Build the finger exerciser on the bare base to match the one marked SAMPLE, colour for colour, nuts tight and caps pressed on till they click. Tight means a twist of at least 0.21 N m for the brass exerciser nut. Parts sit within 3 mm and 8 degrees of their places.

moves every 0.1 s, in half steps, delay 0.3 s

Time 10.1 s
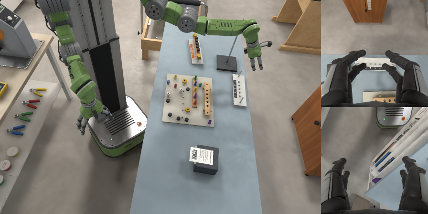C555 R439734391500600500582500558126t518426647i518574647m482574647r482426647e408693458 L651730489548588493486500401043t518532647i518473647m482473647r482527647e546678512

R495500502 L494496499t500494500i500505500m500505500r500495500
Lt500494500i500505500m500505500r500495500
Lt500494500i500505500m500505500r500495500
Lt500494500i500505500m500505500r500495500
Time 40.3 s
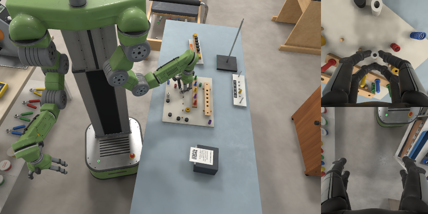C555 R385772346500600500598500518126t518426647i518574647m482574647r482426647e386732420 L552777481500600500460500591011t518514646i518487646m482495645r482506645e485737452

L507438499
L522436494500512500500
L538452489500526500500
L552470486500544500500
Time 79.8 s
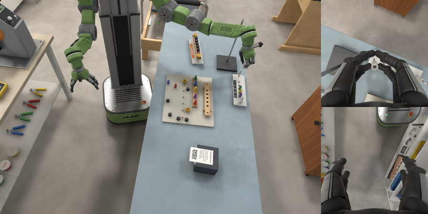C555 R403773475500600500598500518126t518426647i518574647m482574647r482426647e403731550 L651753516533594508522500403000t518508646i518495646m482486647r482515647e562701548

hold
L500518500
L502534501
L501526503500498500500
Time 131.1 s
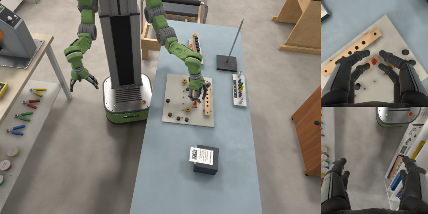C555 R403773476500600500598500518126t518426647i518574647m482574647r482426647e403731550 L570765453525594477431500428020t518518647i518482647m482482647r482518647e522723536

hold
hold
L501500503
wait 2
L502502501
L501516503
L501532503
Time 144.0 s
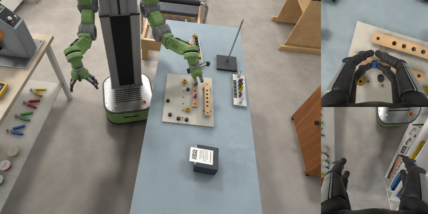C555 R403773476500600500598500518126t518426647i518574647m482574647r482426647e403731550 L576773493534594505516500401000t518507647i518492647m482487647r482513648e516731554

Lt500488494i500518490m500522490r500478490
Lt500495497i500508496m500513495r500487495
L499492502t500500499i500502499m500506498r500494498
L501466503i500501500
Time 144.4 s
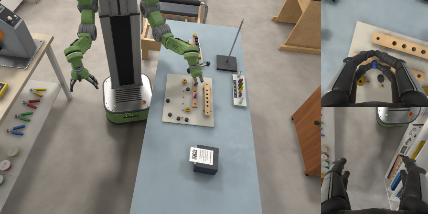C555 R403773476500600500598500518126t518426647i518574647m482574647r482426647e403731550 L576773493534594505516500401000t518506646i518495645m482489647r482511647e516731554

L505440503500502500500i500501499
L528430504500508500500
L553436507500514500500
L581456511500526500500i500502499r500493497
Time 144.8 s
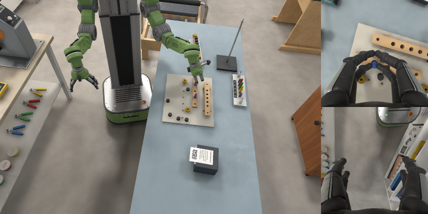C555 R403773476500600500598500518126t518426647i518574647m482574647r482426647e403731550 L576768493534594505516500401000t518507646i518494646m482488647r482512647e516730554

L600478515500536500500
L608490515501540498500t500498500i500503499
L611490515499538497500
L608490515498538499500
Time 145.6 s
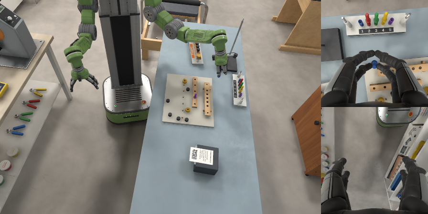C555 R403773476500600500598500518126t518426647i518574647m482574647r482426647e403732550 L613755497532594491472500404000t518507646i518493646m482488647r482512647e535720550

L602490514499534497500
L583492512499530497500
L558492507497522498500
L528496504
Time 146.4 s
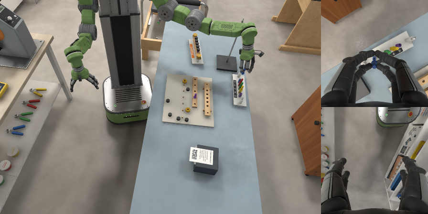C555 R403772476500600500598500518126t518426647i518574647m482574647r482426647e403732550 L648753501526594479437500422000t518507646i518493646m482488647r482512647e563703549

hold
hold
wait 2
L495496502
hold
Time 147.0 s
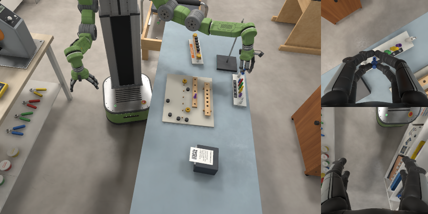C555 R403772476500600500598500518126t518426647i518574647m482574647r482426647e403731550 L648753501526594478437500423000t518507646i518493646m482488647r482512647e563703549

L497496501
hold
hold
L500512500
L504528498
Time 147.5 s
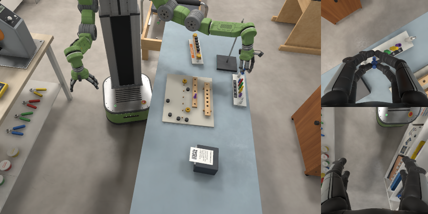C555 R403772476500600500598500518126t518426647i518574647m482574647r482426647e403731550 L647753501526594478437500423000t518507646i518493646m482488647r482512647e562703549

L501540498
L500544500
L497536501
L496522502
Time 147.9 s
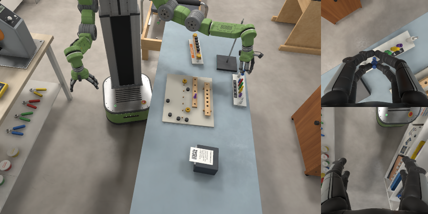C555 R403772476500600500598500518126t518426647i518574647m482574647r482426647e403732550 L648756500526594479437500423000t518507646i518493646m482488647r482512647e563704549

L496518502
L498516503
L497508501
hold
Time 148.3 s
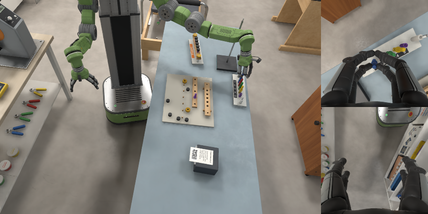C555 R403772476500600500598500518126t518426647i518574647m482574647r482426647e403732550 L648765500526594479437500423000t518507646i518493646m482488647r482512647e563707549

L497498501
hold
hold
Lt500502500i500499500m500504498r500496498
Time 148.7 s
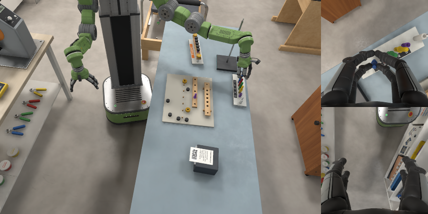C555 R403772476500600500598500518126t518426647i518574647m482574647r482426647e403731550 L648767500526594479437500423000t518507646i518493646m482488647r482512647e563707549

Lt500507500i500493501m500498499r500502499
Lt500510501i500489501m500495500r500506500
Lt500509501i500490501m500494500r500506500
hold
Lt500502500r500502500
Lm500499500
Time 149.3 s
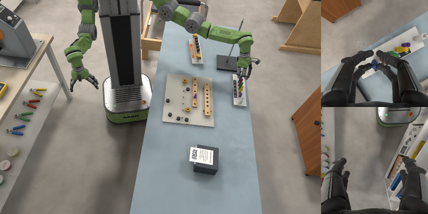C555 R403772476500600500598500518126t518426647i518574647m482574647r482426647e403732550 L648767500526594478437500423012t518514647i518486646m482485647r482515647e563707549

L497492501
L495468502
L488446498
L459450484500498500500
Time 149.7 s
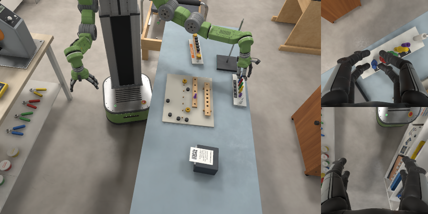C555 R403772476500600500598500518126t518426647i518574647m482574647r482426647e403732550 L648766500526594478437500423020t518518647i518482647m482482647r482518647e563707549

L430470470
L411490463500498500500
L404504459
L400512457501498503500
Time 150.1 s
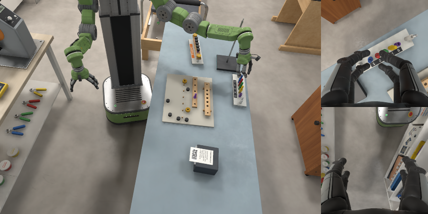C555 R403772476500600500598500518126t518426647i518574647m482574647r482426647e403732550 L640757497527594478437500422020t518518647i518482647m482482647r482518647e557709548

L403512457501498503500
L403512457500498500500
L402512458500498500500
L402512458
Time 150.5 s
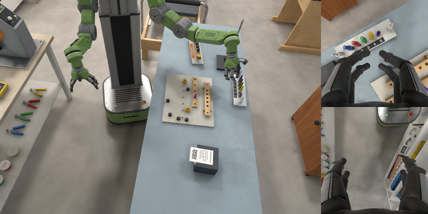C555 R403773476500600500598500518126t518426647i518574647m482574647r482426647e403731550 L622759489527594479438500421020t518518647i518482647m482482647r482518647e547716547

L405510458501498503500
L403512457
L405510458500498500500
L405512460500498500500
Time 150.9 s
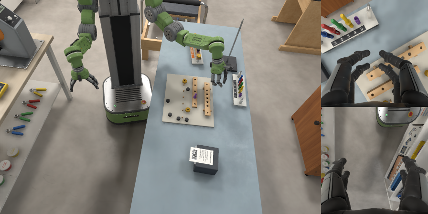C555 R403773476500600500598500518126t518426647i518574647m482574647r482426647e403731550 L599762478528594479440500420020t518518647i518482647m482482647r482518647e532723546

L411510463499498502500
L428506469
L450504479
L474502490
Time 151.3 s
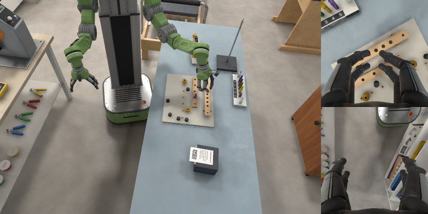C555 R403773476500600500598500518126t518426647i518574647m482574647r482426647e403731550 L581764470528594480441500419020t518518647i518482647m482482647r482518647e524725546

hold
hold
L501498503500500500500
hold
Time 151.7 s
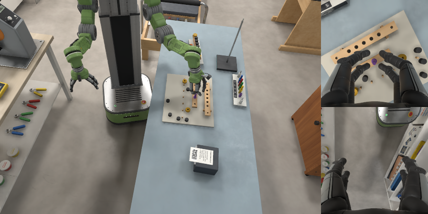C555 R403773476500600500598500518126t518426647i518574647m482574647r482426647e403731550 L572765466528594480441500419020t518518647i518482647m482482647r482518647e520726544

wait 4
L501500503
hold
hold
hold
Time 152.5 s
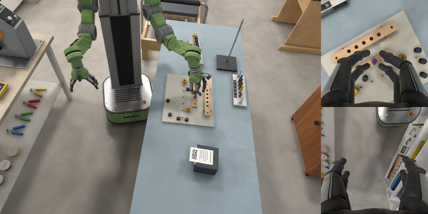C555 R403773476500600500598500518126t518426647i518574647m482574647r482426647e403731550 L572765466528594480441500419020t518518647i518482647m482482647r482518647e520726544

L499516502
L499534502
L501536503
L501526503
L499514502
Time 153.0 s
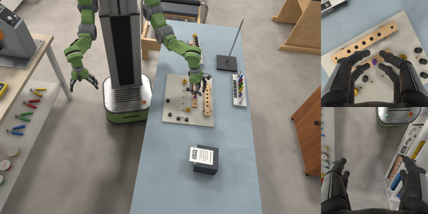C555 R403773476500600500598500518126t518426647i518574647m482574647r482426647e403731550 L572767466528594480441500419020t518518647i518482647m482482647r482518647e520727545

hold
hold
Lt500497500i500503500m500503500r500497500
Lt500495500i500505500m500506500r500495500
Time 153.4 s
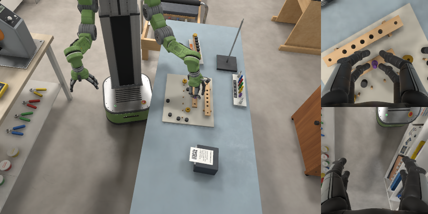C555 R403773476500600500598500518126t518426647i518574647m482574647r482426647e403731550 L573773466528594480441500419020t518518647i518482647m482482647r482518647e519729545

Lt500495500i500505500r500495500
Lt500495500i500505500m500506500r500495500
Lt500495500i500506500m500506500r500495500
Lt500495500i500505500m500503500r500497500
Lt500495500i500506500m500501499r500499499
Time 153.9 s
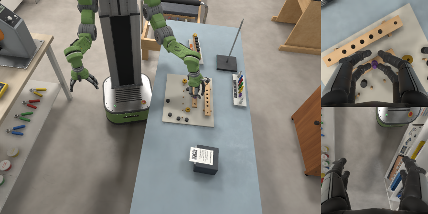C555 R403773476500600500598500518126t518426647i518574647m482574647r482426647e403731550 L573773466528594480441500419011t518513647i518486647m482487647r482514647e519729546

Lt500495500i500506500
Lt500497499i500505498m500509497r500492497
Lt500494496i500511494m500516494r500485494
Lt500499498i500504497m500508498r500492498
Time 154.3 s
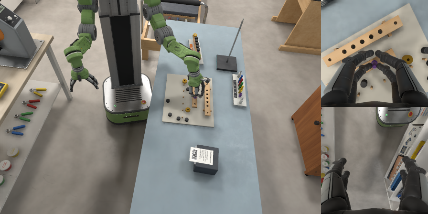C555 R403773476500600500598500518126t518426647i518574647m482574647r482426647e403731550 L573773466528594480441500419000t518508647i518492647m482488648r482513648e519729546

hold
Li500502499
Lt500498499
L499494502
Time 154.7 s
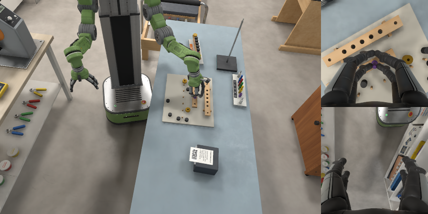C555 R403773476500600500598500518126t518426647i518574647m482574647r482426647e403731550 L573773466528594480441500419000t518507646i518494646m482489647r482513647e519729546

L501468503m500508497
L504438505500498500500
L522426510500494500500
L542436519500490500500
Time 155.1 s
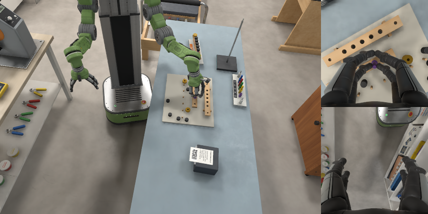C555 R403773476500600500598500518126t518426647i518574647m482574647r482426647e403732550 L572772466528594480441500419000t518507646i518494646m482489647r482512647e520728545

L565456527500480500500
L583476533500470500500
L594486537500466500500
L601488541500464500500
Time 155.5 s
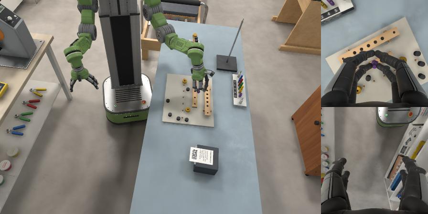C555 R403773476500600500598500518126t518426647i518574647m482574647r482426647e403731550 L579758469529594481446500416000t518507646i518494646m482489647r482512647e524723543

L603488542501464498500
L602486544501466498500
L598486546500466500500
L594486549500464500500
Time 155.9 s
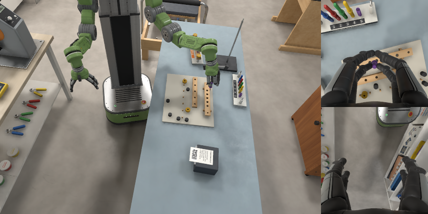C555 R403773476500600500598500518126t518426647i518574647m482574647r482426647e403732550 L600755477532594489469500405000t518507646i518494646m482489647r482512647e535718540

L583488552499464497500
L575488558499464497500
L572488568501466498500
L572484580501468498500
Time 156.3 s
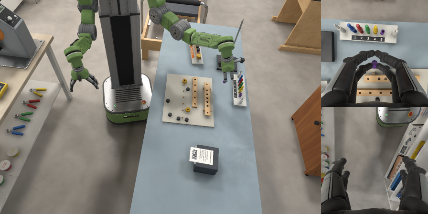C555 R403772476500600500598500518126t518426647i518574647m482574647r482426647e403732550 L619753485533594497492500400000t518507646i518494646m482489647r482512647e544712539

L564486589499470497500
L556486596499470497500
L548488598500468500500
L542486597500468500500
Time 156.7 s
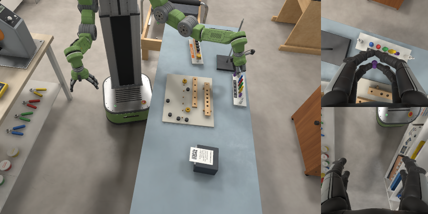C555 R403773476500600500598500518126t518426647i518574647m482574647r482426647e403732550 L636751500533594506517500402000t518507646i518494646m482489647r482512647e554707541

L530490581501474498500
L521490560501482498500
L509494533500490500500
hold
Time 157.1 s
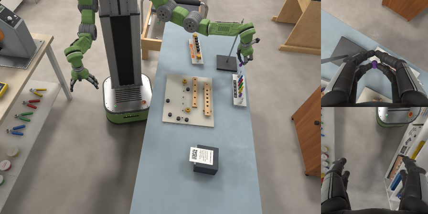C555 R403772476500600500598500518126t518426647i518574647m482574647r482426647e403731550 L648749523531594514542500409000t518507646i518494646m482489647r482512647e562704550

hold
hold
hold
hold
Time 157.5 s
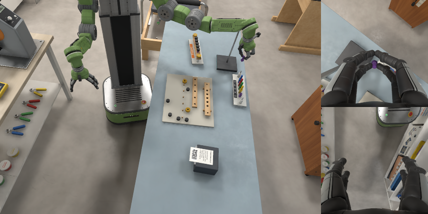C555 R403772476500600500598500518126t518426647i518574647m482574647r482426647e403732550 L650748529530594516548500412000t518507646i518494646m482489647r482512647e563704551

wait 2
L496496500 B502499500
B510497500
B520494500
B531490500
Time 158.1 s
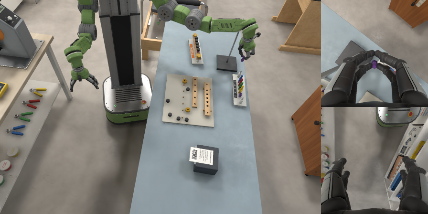C555 R403772476500600500598500518126t518426647i518574647m482574647r482426647e403732550 L650748529530594516548500412000t518507646i518494646m482489647r482512647e563704551

B539487500
B547485500
B551484500
B552483500
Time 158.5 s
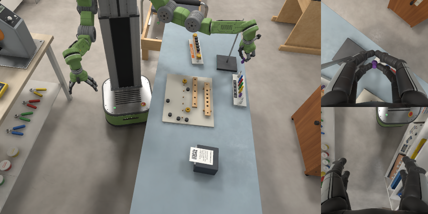C555 R402772469500600499598500518126t518426647i518574647m482574647r482426647e402732541 L649748522530594515548499412000t518507646i518494646m482489647r482512647e562704543

B552483500
B549484500
B544486500
B538488500
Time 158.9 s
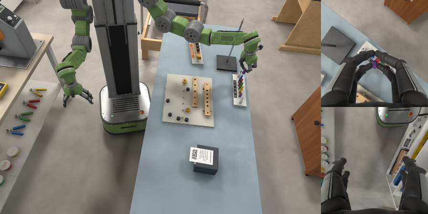C555 R398773442500600500598500518126t518426647i518574647m482574647r482426647e399732513 L646748495530594516548500412000t518507646i518494646m482489647r482512647e558704515

B529491500
B519494500
B508497500
hold
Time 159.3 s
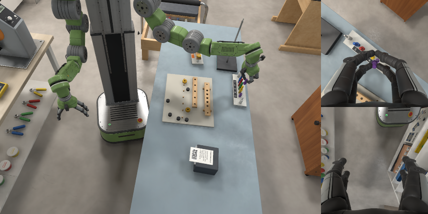C555 R396773423500600500598500518126t518426647i518574647m482574647r482426647e396731497 L643748476530594516548500412000t518507646i518494646m482489647r482512647e556704498

hold
L498498503
hold
hold
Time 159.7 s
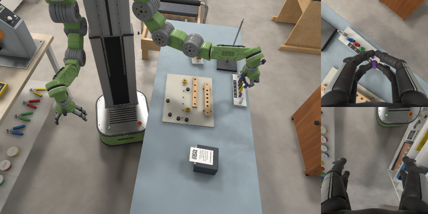C555 R395772420500600500598500518126t518426647i518574647m482574647r482426647e396731495 L643748473530594516548500412000t518507646i518494646m482489647r482512647e555704496

hold
hold
hold
hold
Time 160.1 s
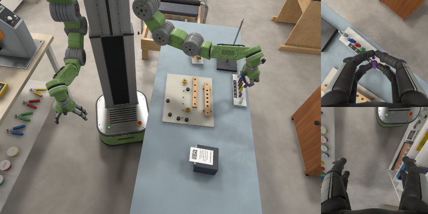C555 R395772420500600500598500518126t518426647i518574647m482574647r482426647e396731494 L643748473530594516548500412000t518507646i518494646m482489647r482512647e556704496

L497498501
hold
hold
hold
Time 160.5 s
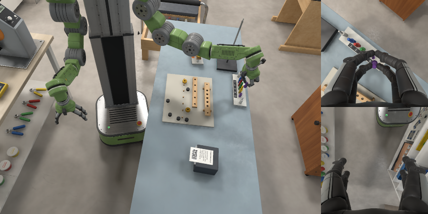C555 R395772420500600500598500518126t518426647i518574647m482574647r482426647e396731494 L643748473530594516548500412000t518507646i518494646m482489647r482512647e555704496

hold
L500516509
L499532513
L499526511
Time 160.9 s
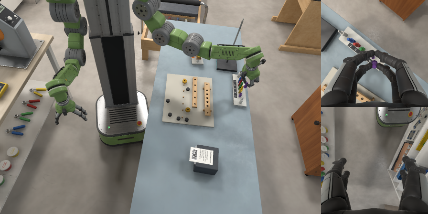C555 R395773420500600500598500518126t518426647i518574647m482574647r482426647e396732494 L643748473530594516548500412000t518507646i518494646m482489647r482512647e555704495

hold
hold
R497500501
hold
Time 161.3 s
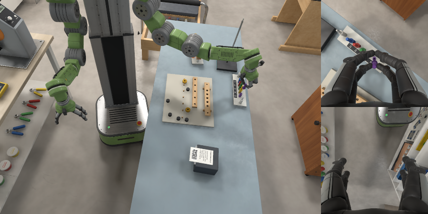C555 R395772420500600500598500518126t518426647i518574647m482574647r482426647e396732494 L643753475530594516548500412000t518507646i518494646m482489647r482512647e555706496

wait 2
L500514504
L503530506501500498500
L502540505
L501542503
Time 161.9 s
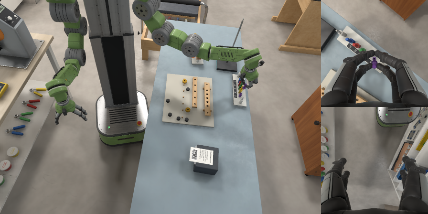C555 R395773420500600500598500518126t518426647i518574647m482574647r482426647e396732494 L643753475530594516548500412000t518507646i518494646m482489647r482512647e555707497

L497536501
L496524502
L496518502
L497516501
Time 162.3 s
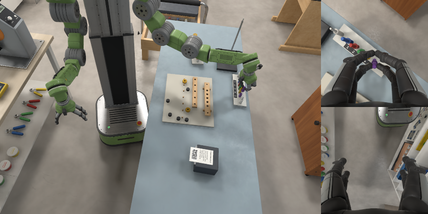C555 R395773420500600500598500518126t518426647i518574647m482574647r482426647e396732494 L644761475530594517548500412000t518507646i518494646m482489647r482512647e555709497

L497508501
hold
hold
Lt500499500i500501499m500506498r500494498
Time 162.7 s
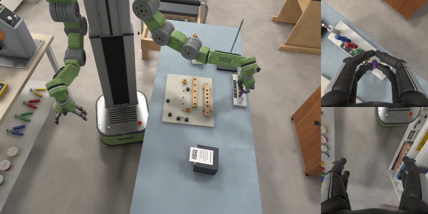C555 R395773420500600500598500518126t518426647i518574647m482574647r482426647e396732494 L644766475530594517548500412000t518507646i518494646m482489647r482512647e555711497

Lt500504500i500496500m500501498r500499498
Lt500509500i500490500m500495499r500504499
Lt500510500i500489500m500494499r500505499
L499498502i500491501m500493500r500505500
Lm500496500
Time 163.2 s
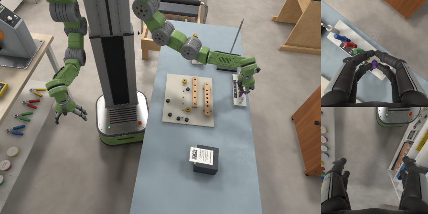C555 R395773420500600500598500518126t518426647i518574647m482574647r482426647e396732494 L644767475531594516548500412001t518509646i518492646m482488647r482513647e554711497

hold
hold
L493484501
L484462500
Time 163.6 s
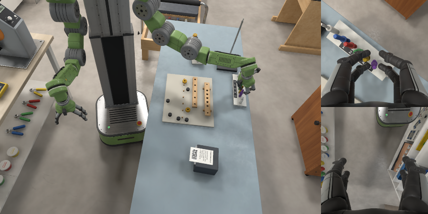C555 R395773420500600500598500518126t518426647i518574647m482574647r482426647e396732494 L644767475531594517548500412019t518517646i518482647m482482646r482518646e555711497

L465462496498490503500t500507500i500494500m500494500r500506500
L442486493494470510500t500512500i500488500m500489500r500511500
L425506487490456513500t500512500i500488500m500488500r500512500
L411516487489452515500m500492500
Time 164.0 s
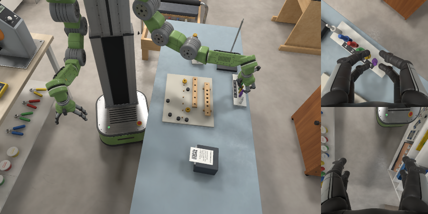C555 R396772420500600500598500518126t518426647i518574647m482574647r482426647e396732494 L642762475531594516548500412020t518518646i518482647m482481646r482518646e553711497

L403520484488450514500
L402522486486450513500
L402522486486450513500
L402520486484452512500
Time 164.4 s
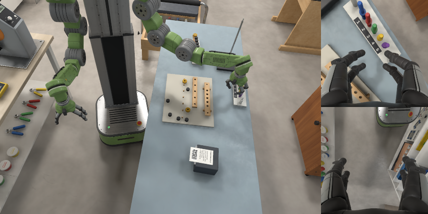C555 R395773420500600500598500518126t518426647i518574647m482574647r482426647e396732494 L623764472516597516576499435045t518531646i518470647m482470646r482531647e546716497

L402520486485452510500
L406522488483454509500
L416518489486458508500
L436514491490468506500
